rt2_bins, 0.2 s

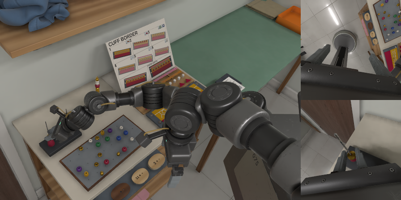R 785 -396 91, 69 -13 -71, -18 -98 0, 25. L 383 -56 446, 0 0 -100, 0 -100 0, 110. Base. Camera 536 291 1060, -15 -67 -73, -99 9 12

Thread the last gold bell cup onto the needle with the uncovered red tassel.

0 128 128 120 128 129 128 175 128 128 128 128 128 128 0 128 128 128
